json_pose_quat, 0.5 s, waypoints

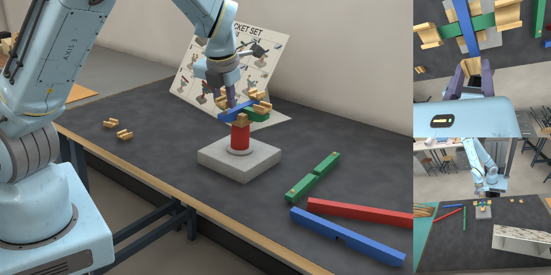R 498 -24 1007, 25 7 -97, 29 -96 1, 30. Base. Camera 14 -752 1352, 45 77 -45, 86 -50 0
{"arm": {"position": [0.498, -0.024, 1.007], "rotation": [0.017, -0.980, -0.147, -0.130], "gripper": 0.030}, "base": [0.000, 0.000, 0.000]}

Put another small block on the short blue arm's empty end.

{"arm": {"position": [0.497, -0.025, 0.998], "rotation": [0.021, -0.979, -0.151, -0.133], "gripper": 0.025}}
